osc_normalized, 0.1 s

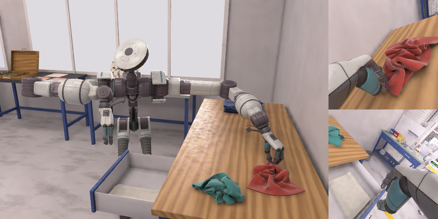R 630 -128 972, -1 0 -100, 100 -1 -1, 38, tips 21 29 153, 30 87 155, 6 87 155. L 726 773 826, 3 2 -100, -86 -52 -4, 0, tips 23 -49 154, 33 -69 155, 6 -62 154. Base. Camera 2015 15 1587, -94 11 -31, 11 99 0

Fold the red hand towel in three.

[0.000, 0.000, 0.000, 0.000, 0.000, 0.000, 0.35, 0.000, 0.000, 0.000, 0.000, 0.000, 0.000, 0.000, 0.000, 0.000, -0.007, -0.003, 0.058, -0.006, -0.002, 0.000, 1.00, 0.000, 0.000, 0.000, 0.000, 0.000, 0.000, 0.000, 0.000, 0.000, 0.000, 0.000, 0.000]
